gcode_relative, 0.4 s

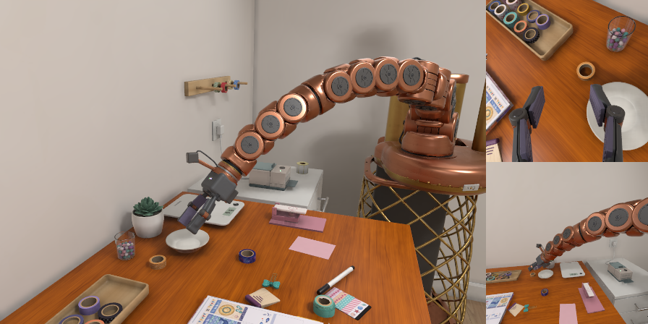R 703 -561 104, 59 -42 -69, -70 -69 -18, 58. Camera 1359 -206 474, -90 -31 -29, -33 94 1

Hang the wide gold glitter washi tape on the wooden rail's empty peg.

G91 G1 X0.5 Y-1.5 Z1.3 A30.7 B-10.8 C-33.9 S58.0
